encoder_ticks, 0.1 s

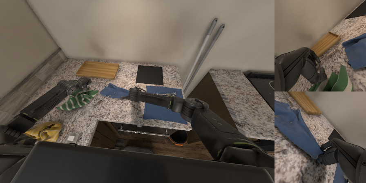R joints 54 8 -87 85 18 -74 78, 501 77 939, 1 0 -100, 99 12 1, 0, tips 13 49 98, 22 46 105, 3 40 103, -10 41 102, -23 42 92. L joints 6 61 -19 96 41 -35 26, 535 420 987, 22 -1 -98, -98 -2 -22, 9, tips 15 -24 90, 15 -55 91, 5 -37 62, -8 -34 55, -18 -33 50. Torso joints 880. Base. Head 6 54. Camera 126 10 1540, 58 6 -81, 10 -100 0
2657,2143,1059,3020,2248,1205,2930,0,13,49,98,22,46,105,3,40,103,-10,41,102,-23,42,92,2119,2747,1837,3139,2513,1645,2349,9,15,-24,90,15,-55,91,5,-37,62,-8,-34,55,-18,-33,50,880,0,0,2048,2113,2666

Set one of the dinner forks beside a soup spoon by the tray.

2657,2143,1059,3020,2247,1205,2931,0,17,61,89,17,31,98,4,38,101,-10,41,102,-23,43,92,2087,2679,1881,3222,2335,1490,2516,9,15,-24,91,15,-55,92,5,-37,62,-8,-33,55,-18,-33,50,881,0,0,2048,2113,2666
